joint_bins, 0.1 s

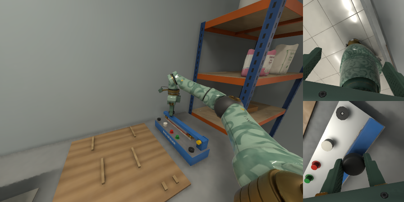R joints 124 71 -90 67 -139 133 103, 535 -574 130, 1 1 -100, 42 -91 0, 36. L joints 56 97 -29 144 141 -114 117, 331 350 63, -7 -1 -100, 49 -87 -3, 110. Torso joints 152. Base. Head -46 20. Camera 222 -67 422, 65 -67 -35, -72 -70 0

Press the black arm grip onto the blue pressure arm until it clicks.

128 128 128 128 128 128 128 0 128 128 128 128 128 128 128 255 128 128 128 128 128 128
